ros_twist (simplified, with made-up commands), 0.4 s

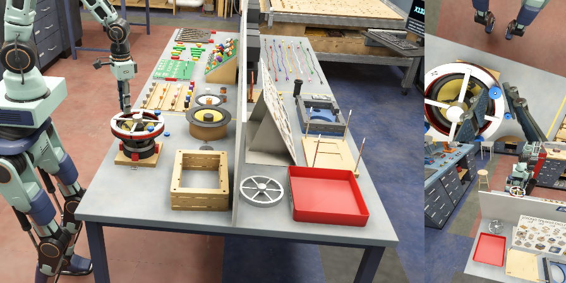R 365 43 171, 0 1 -100, -53 85 1, 34. Base. Camera 739 -1230 831, -3 85 -53, 100 6 4

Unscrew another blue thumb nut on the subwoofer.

twist: {linear: {x: 0.000, y: -0.001, z: 0.000}, angular: {x: 0.00, y: 0.00, z: -0.05}}
gripper: {position: 0.020}
cmd_vel: {linear: {x: 0.000, y: 0.000}, angular: {z: 0.000}}
